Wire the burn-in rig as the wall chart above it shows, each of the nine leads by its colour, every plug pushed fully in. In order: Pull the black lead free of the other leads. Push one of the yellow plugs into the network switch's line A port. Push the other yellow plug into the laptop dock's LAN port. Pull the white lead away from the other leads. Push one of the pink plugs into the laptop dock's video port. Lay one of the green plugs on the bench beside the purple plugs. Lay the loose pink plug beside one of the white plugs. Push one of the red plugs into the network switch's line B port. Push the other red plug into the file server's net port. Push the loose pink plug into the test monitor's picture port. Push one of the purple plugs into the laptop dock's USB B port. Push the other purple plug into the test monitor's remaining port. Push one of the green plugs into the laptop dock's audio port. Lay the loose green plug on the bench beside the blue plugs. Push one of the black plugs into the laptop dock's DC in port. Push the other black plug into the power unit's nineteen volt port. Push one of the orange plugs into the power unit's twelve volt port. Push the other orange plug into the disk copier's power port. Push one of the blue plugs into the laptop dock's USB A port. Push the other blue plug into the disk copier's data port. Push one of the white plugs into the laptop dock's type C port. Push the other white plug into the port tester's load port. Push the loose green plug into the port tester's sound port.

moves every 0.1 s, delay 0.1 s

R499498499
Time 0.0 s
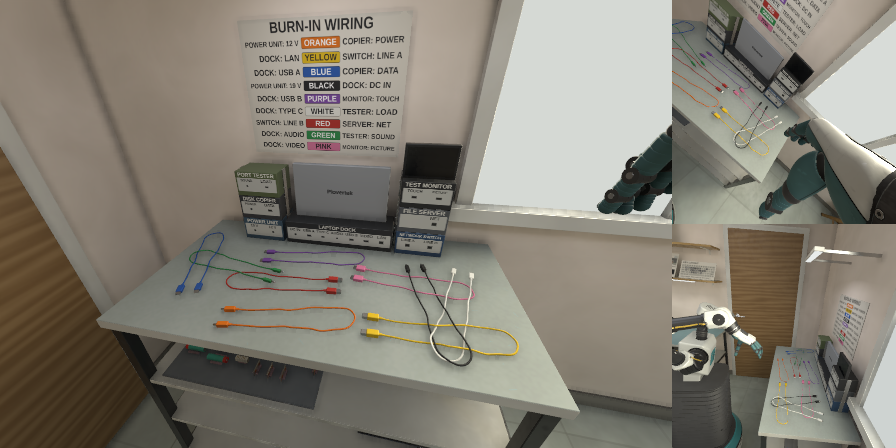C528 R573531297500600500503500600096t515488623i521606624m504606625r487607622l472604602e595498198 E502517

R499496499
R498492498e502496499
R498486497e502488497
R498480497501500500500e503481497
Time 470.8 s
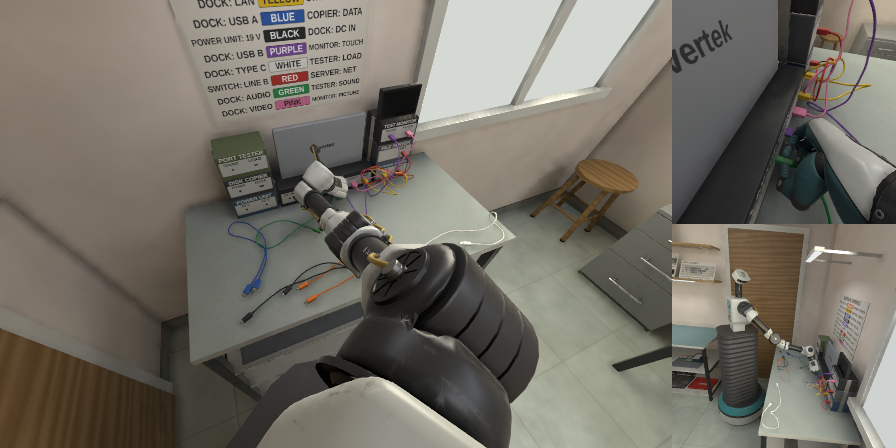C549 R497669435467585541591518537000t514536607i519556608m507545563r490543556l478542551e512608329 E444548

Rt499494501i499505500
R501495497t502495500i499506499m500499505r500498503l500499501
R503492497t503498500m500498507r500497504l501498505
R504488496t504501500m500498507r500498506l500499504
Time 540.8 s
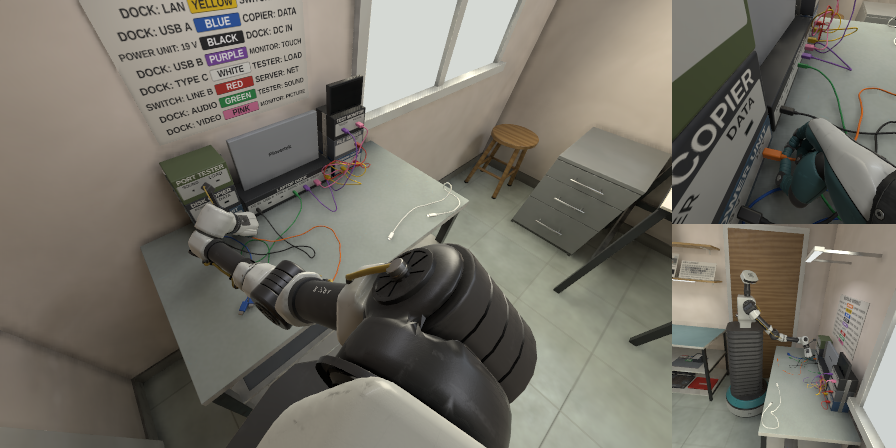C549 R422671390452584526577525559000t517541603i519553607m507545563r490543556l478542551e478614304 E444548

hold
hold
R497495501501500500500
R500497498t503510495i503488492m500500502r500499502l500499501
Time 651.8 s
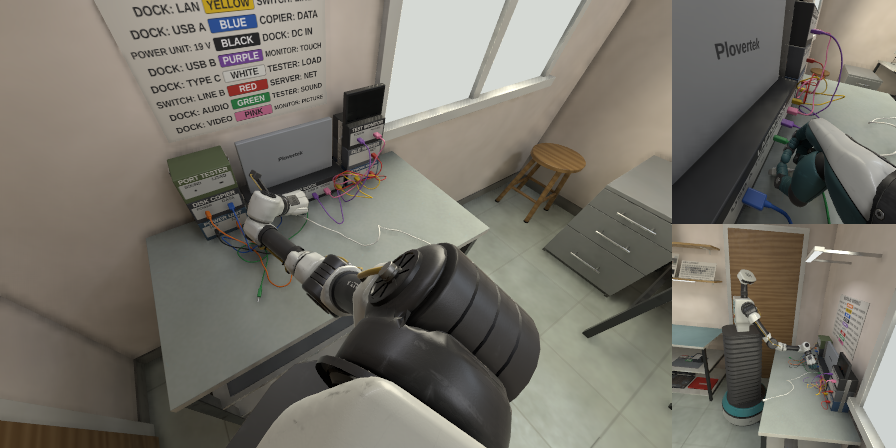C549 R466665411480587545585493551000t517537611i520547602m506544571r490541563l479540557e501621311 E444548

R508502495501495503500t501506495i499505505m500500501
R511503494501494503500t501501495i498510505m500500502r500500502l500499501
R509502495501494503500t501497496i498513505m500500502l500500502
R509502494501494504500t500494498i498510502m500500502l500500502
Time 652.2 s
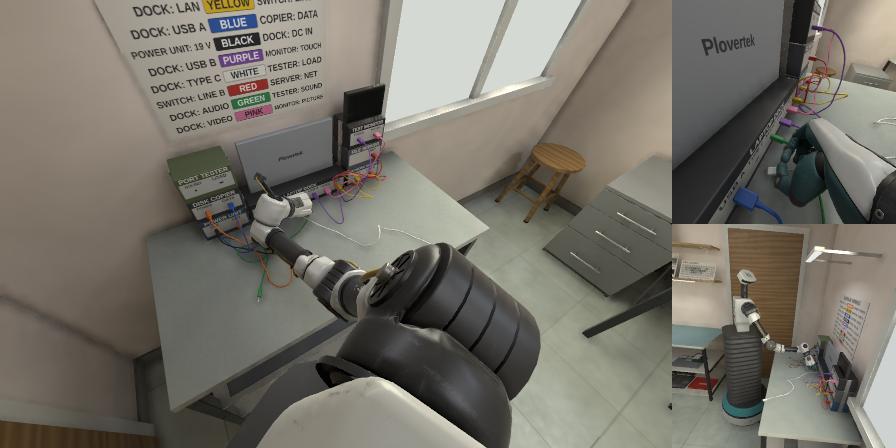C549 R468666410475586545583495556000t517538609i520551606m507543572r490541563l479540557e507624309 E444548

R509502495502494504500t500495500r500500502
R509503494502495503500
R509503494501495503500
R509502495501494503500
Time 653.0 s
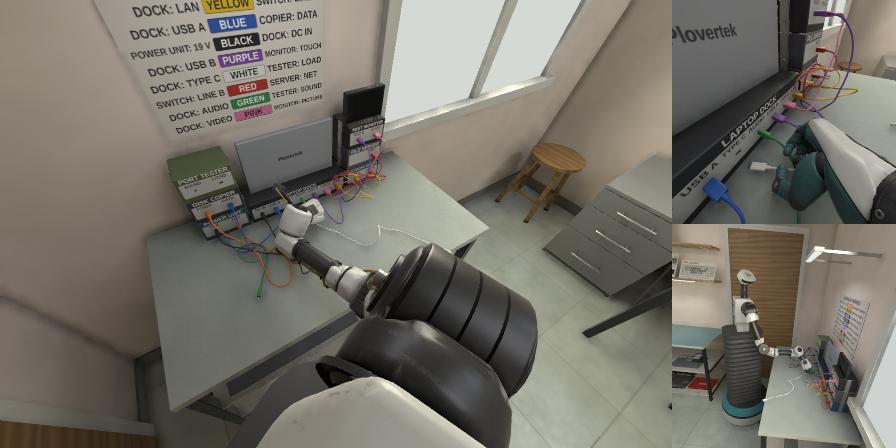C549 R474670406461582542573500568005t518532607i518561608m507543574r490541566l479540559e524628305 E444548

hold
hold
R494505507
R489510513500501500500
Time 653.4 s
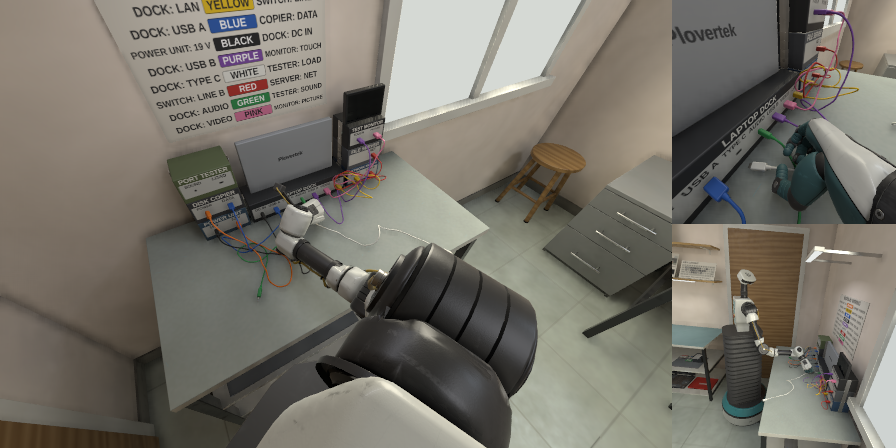C549 R474669406460581542573500568005t518532607i518561608m507543574r490541566l479540559e525628305 E444548

R489512510
R494510504
R498508501
R499507500500500500500i500501501
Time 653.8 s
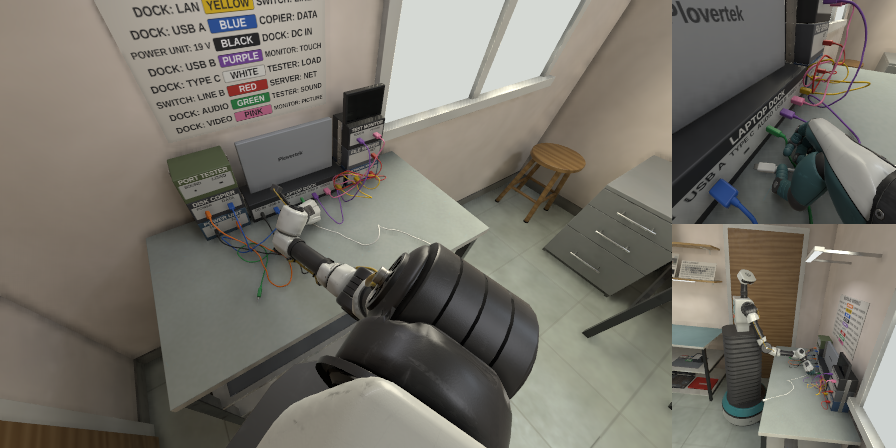C549 R471674410461581543574500567005t518532607i518561607m507543574r490541566l479540559e518626308 E444548

hold
R498504499
Rt500505500i500497502
Ri500496501
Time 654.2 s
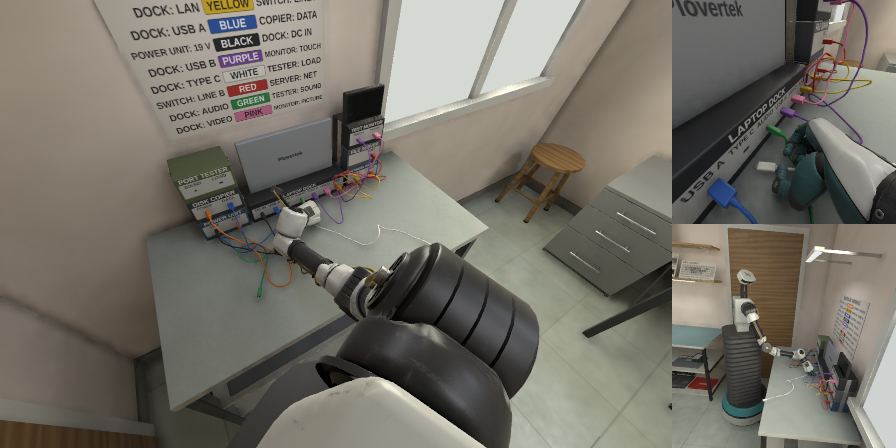C549 R471675411461581544574499567005t518533606i518561607m507543574r490541566l479540559e516626308 E444548

Ri500496501
Ri500501500
hold
Rt500502500
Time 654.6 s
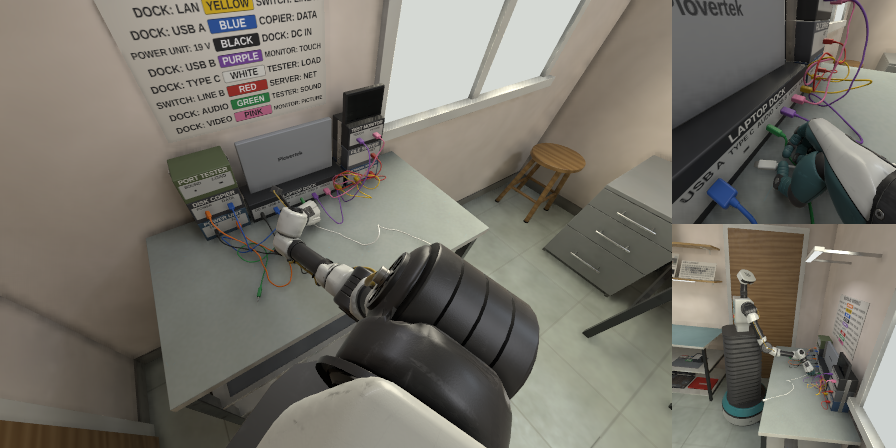C549 R471675411461581544574499567000t518537607i518558607m507543574r490541566l479540559e516626308 E444548

hold
Rt499503500i499501501
Rt499503500
Rt500504500
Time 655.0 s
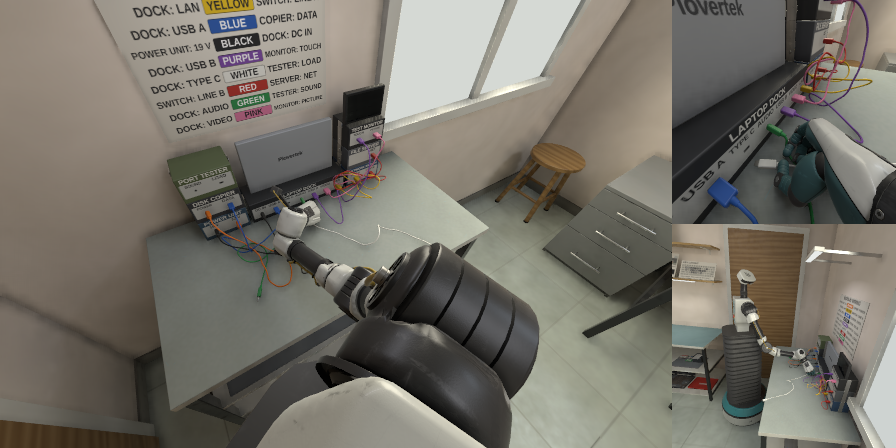C549 R471676411461581544574499567000t518539607i519559607m507543574r490541566l479540559e516626308 E444548

Ri500501501
Rt500504500
hold
Rt500504500
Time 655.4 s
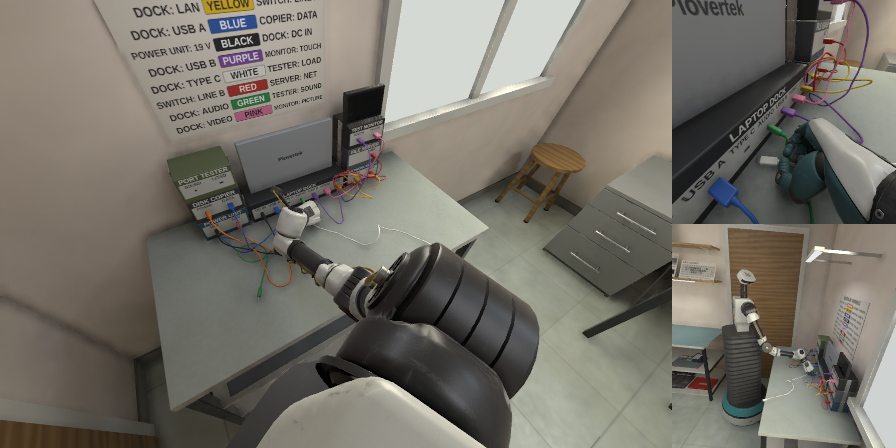C549 R471676411461581544574499567000t518543607i518560607m507543574r490541566l479540559e516626308 E444548

Rt500501498i500498500r500500499
Rt501507494i501492497m500500498r500500497l500500498
Rt502514489i503485492m500500497
R499500499t503517487i503483490m500500497r500500497l501500497
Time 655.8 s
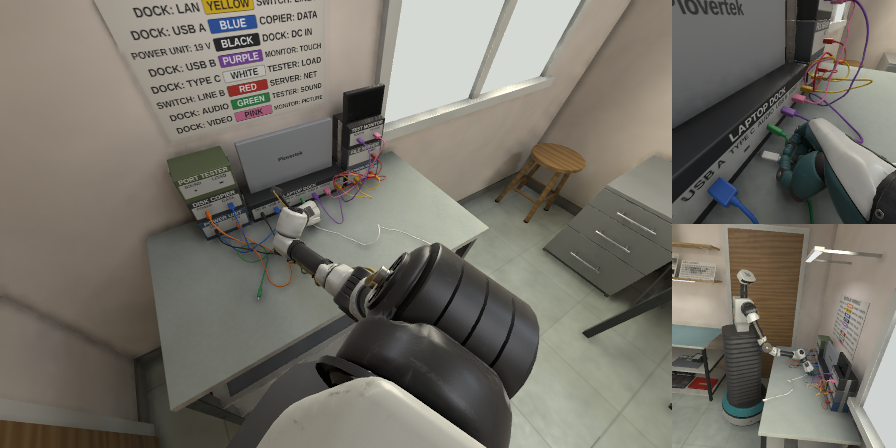C549 R471676411461581544574499567000t518546605i519558606m507543573r491541565l479540559e516626308 E444548

R499497498m500500497r499500497
R499494498t503517487m500500497l501501498
R499492499m500500497r500500497l500500498
R499493499t503517487i503483490m500500497l500500498
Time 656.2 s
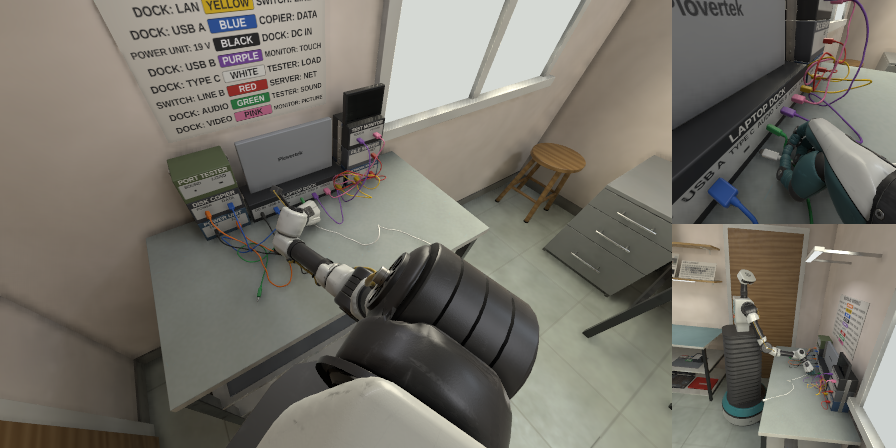C549 R471675410461581543574500567000t519547605i520557606m507544569r490540562l479540556e517626308 E444548

Rm500500497r500501497l500500498
Rt503518486m500500497r500501497l500501498
Rm500500497l500501498
R500497499
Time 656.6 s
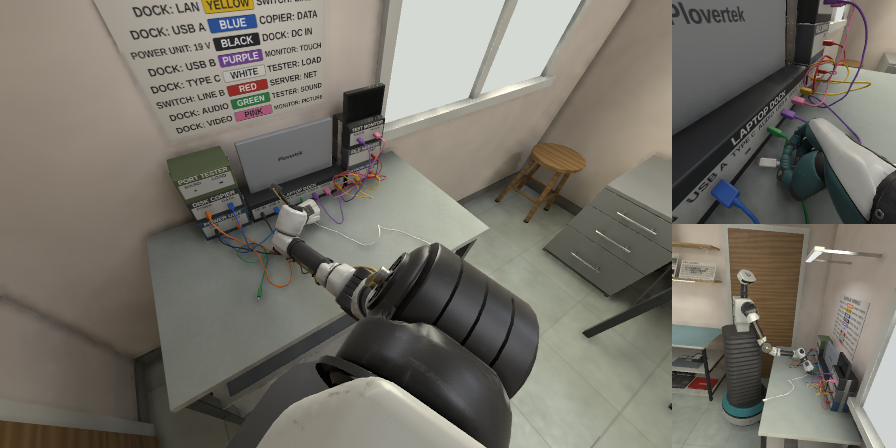C549 R471674410461581543574500567000t518547605i519557606m507544565r490541558l478540553e517626307 E444548

R502494496t502511491i503488493m500500502r500500501l501499501
R505490492t500497499i500497499m500500506r500500504l500499502
R508488490t499487501i499504501m500500508r500499508l500499506
R508489490t499486502i499506502m500500506l500499504
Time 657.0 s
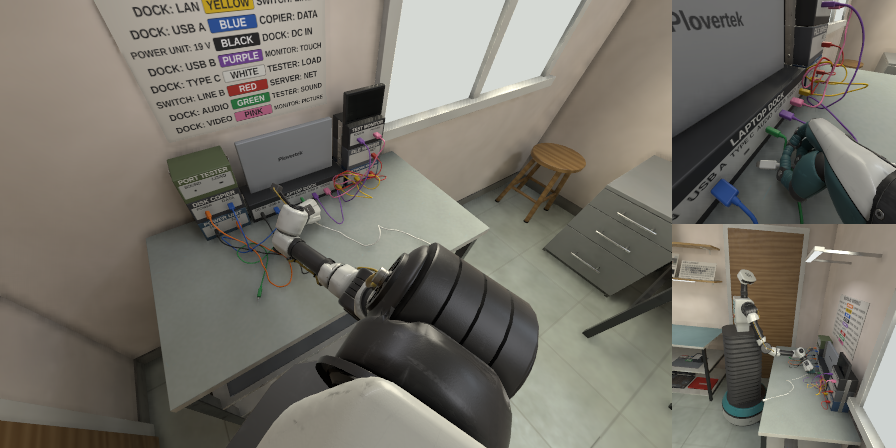C549 R472672409461581543574500567000t518546605i519556606m507543566r490541559l479540553e520627307 E444548

R505493493t500490501m499500505
Rr500500502l500500502
hold
hold
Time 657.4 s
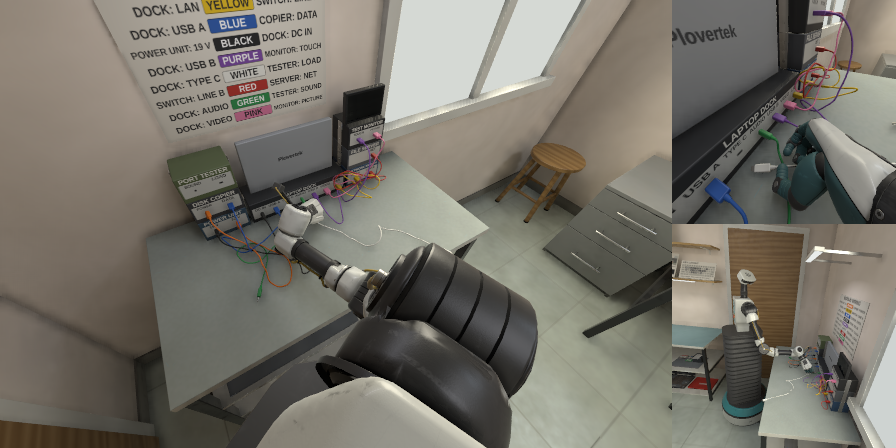C549 R474669406461581543574500567005t518533606i518562608m506543574r490540565l478539558e524628306 E444548

Rl501500501
R501497498500500499500t500499500i500501500
R504493496499499498500
R508488494498498495500
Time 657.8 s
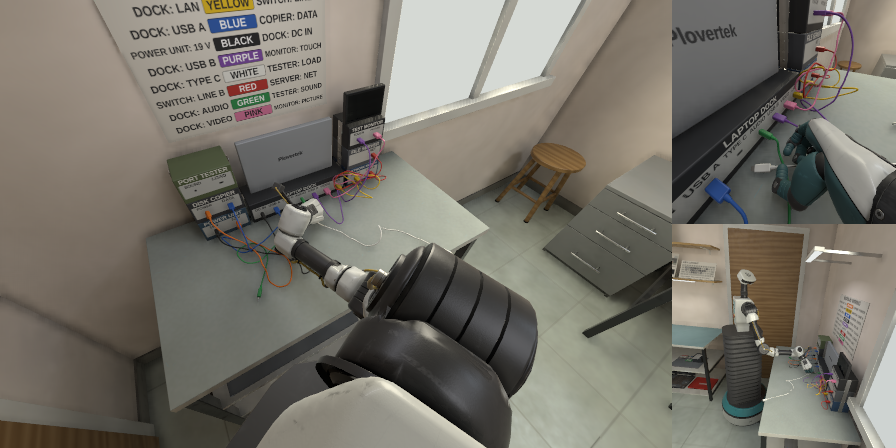C549 R474669406461582543574500567005t518532606i518562608m506543574r490540566l479539559e524627305 E444548

R514480492496496491500
R519476489493494488500
R524478488490492484500
R527486489488490480500
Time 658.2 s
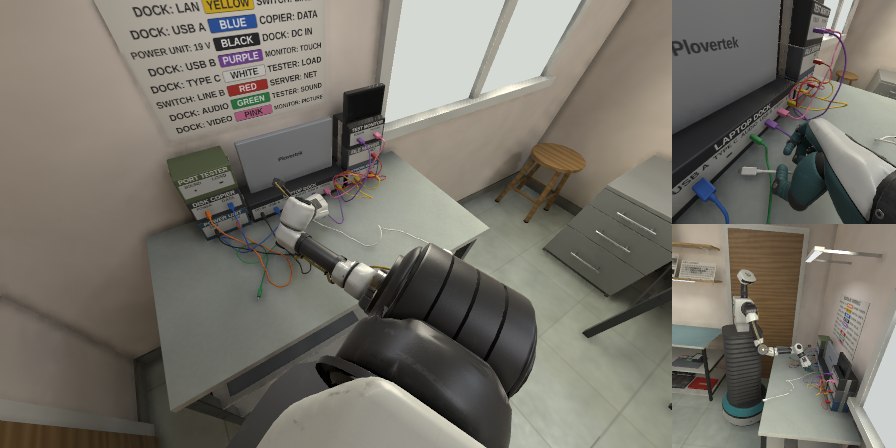C549 R480663403469588536570496571006t518532606i518563608m506543574r490540566l479539559e530626307 E444548

R526496491486489480500
R523505493485489482500
R516514497486490486500
R509520500488491490500
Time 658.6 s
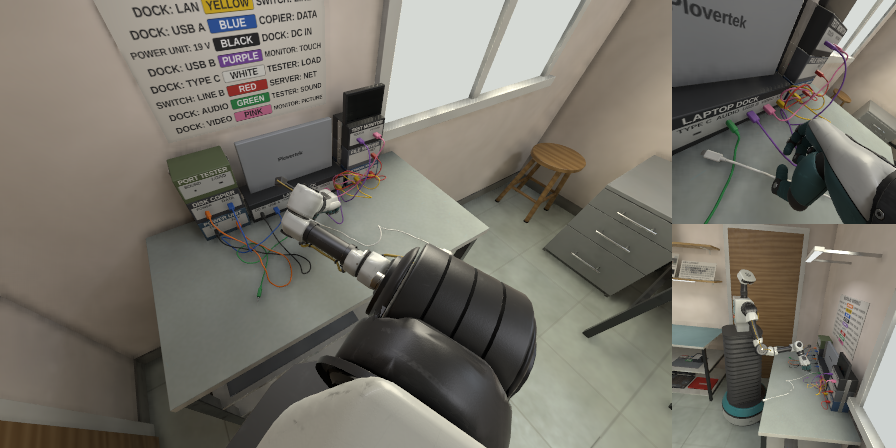C549 R491661399491598515556493582006t518532606i518563608m506543574r490540566l479539559e536623311 E444548

R501519501492494494500
R497514502495496497500
R498506501
R499500500500499500500
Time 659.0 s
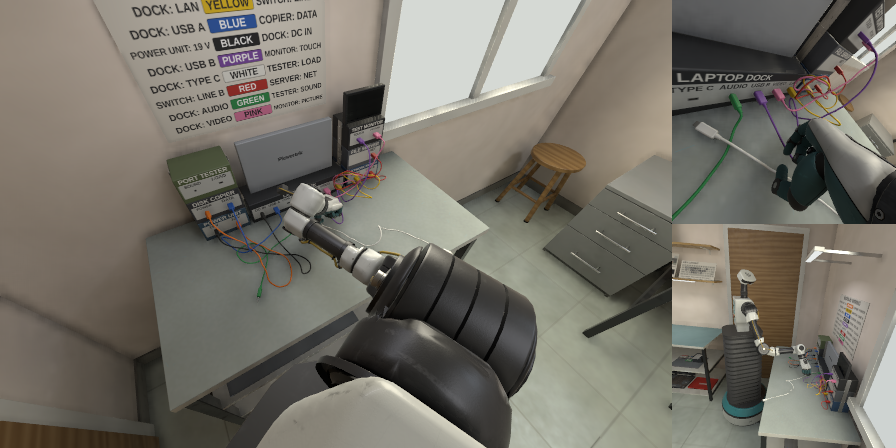C549 R493669399500600501548499588006t518532606i518563608m506543574r490540566l479539559e532623312 E444548

hold
R500498499500500500500
R499500499
R492505502
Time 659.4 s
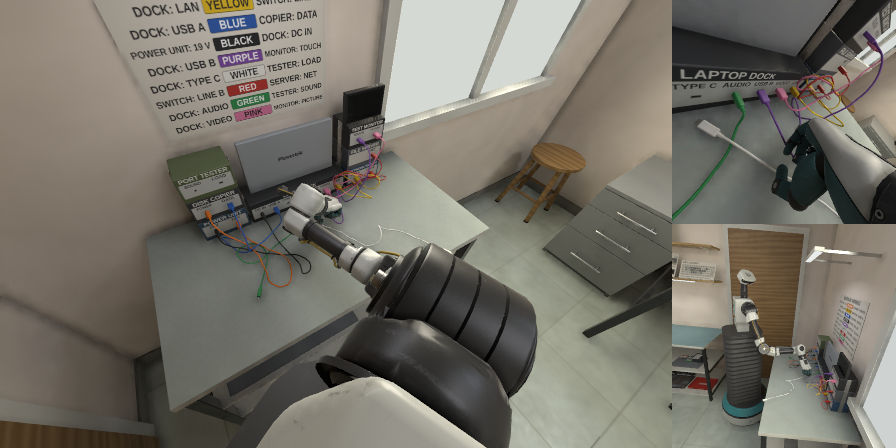C549 R493670399500600500547500588006t518532606i518563608m506543574r490540566l479539559e532623313 E444548

R486511504
R487513503
R493512501500500500500
R498509500
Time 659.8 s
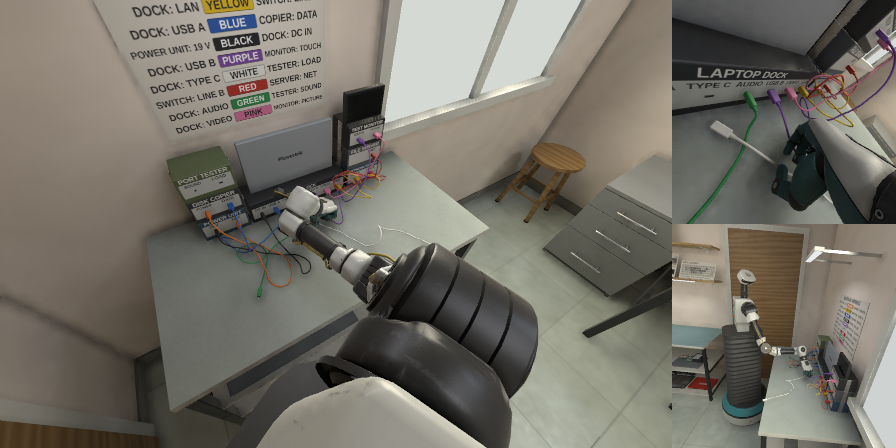C549 R489674400500600500547500588006t518532606i518563608m506543574r490540566l479539559e525623312 E444548

R500505499
hold
R500501498
hold
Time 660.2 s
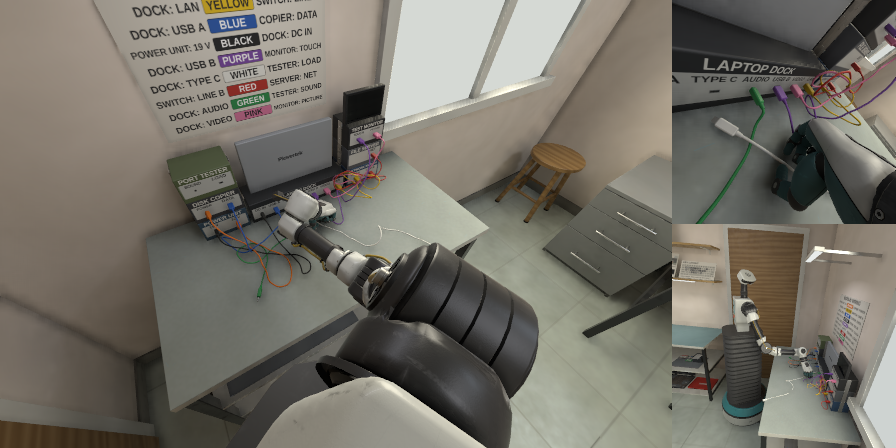C549 R489677401500600500547500588006t518532606i518563607m506543574r490540566l479539559e524624312 E444548

Rt500505500i500496500
hold
hold
Ri501496500
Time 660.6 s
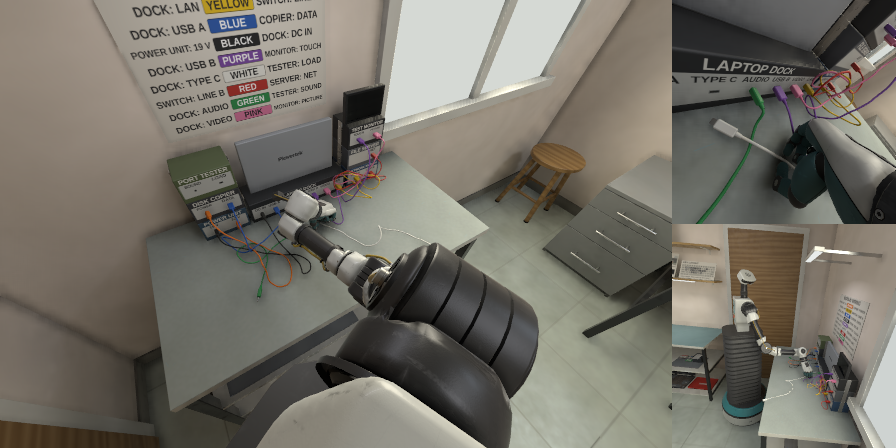C549 R489677401500600500547499588001t518536606i518561607m506543574r490540566l479539559e524624312 E444548

Ri501496500
Rt500496500i501496500
Ri500496500
Ri500496500
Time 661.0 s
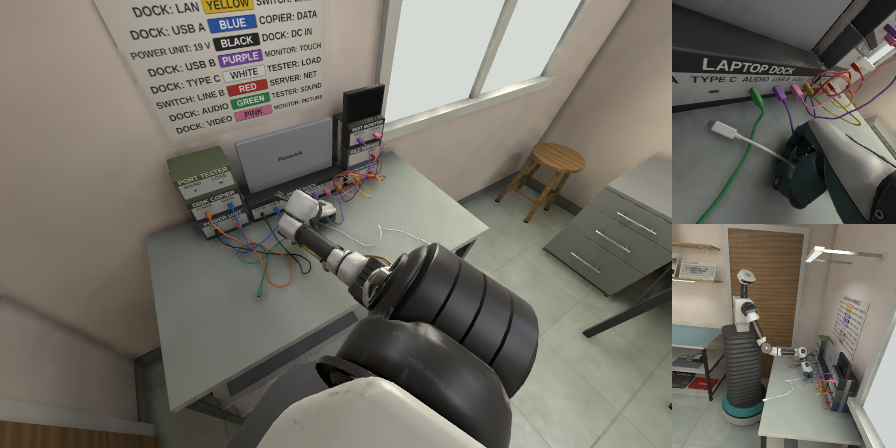C549 R489677401500600500547499588001t518535606i519558607m506543574r490540566l479539559e524624312 E444548

Ri500496500
Ri500496500
Ri500496500
Ri501496500
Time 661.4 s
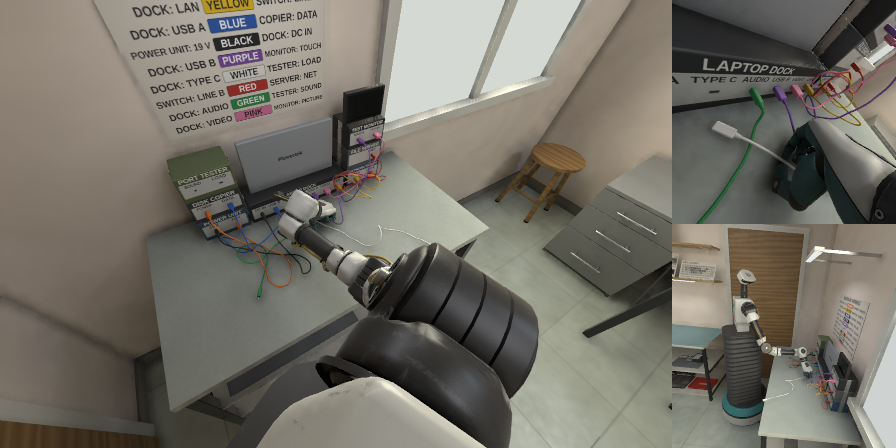C549 R489677401500600500547499588001t518533606i519554607m506543574r490540566l479539559e524624312 E444548

Rt500504499i500497499r500500499
Rt501513494i502490494m500500498r500500497l500500498
Rt502520489i503485489m501500497l500500497
Rt503519489i504484489m500500497r500500497
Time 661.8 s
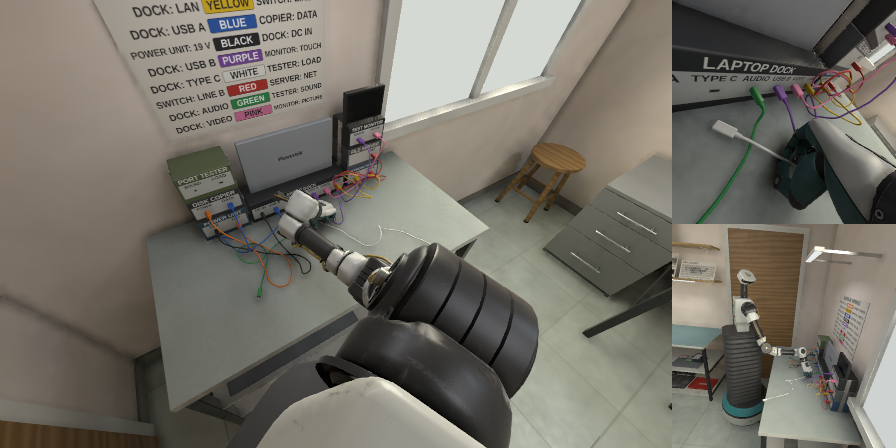C549 R489677401500600500547500588000t518538604i520551606m506543573r491540564l479539558e524624312 E444548

Rt502518490m500500497r500500497l501500497
Rt502517490m500500497
R500498499m500500497r499500497l500501498
R500496499m500500497r499500497l500500498
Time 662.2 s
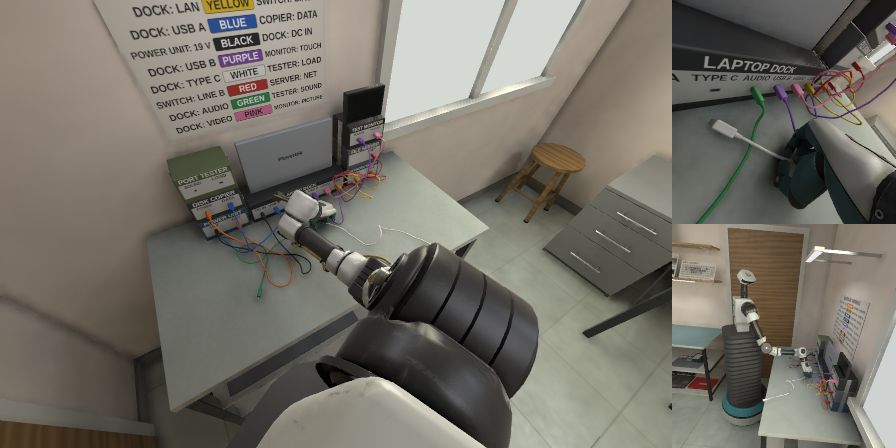C549 R489678401500600500547500588000t518539604i520551605m506543569r491540561l479539555e524624312 E444548

R500489499m500500497l500500498
R500479499m500500497r500501497l500501498
R500477499t502518489
R500486499m500501498l500501499
